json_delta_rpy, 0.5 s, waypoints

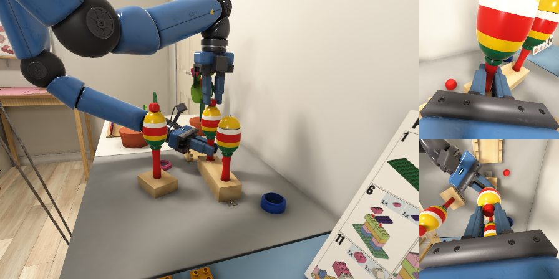R 559 67 225, 0 0 -100, 99 14 0, 24. L 563 65 78, 72 -67 -18, -69 -73 0, 18. Base. Camera 347 -535 339, 31 89 -34, 95 -31 4

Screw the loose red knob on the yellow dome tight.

{"right": {"position": {"x": -0.3, "y": 0.1, "z": 0.6}, "rotation": {"roll": -0.3, "pitch": 0.1, "yaw": -49.3}, "grip": 0.42}, "left": {"position": {"x": 0.4, "y": -0.3, "z": -0.6}, "rotation": {"roll": 0.3, "pitch": 0.2, "yaw": 0.1}, "grip": 0.00}}
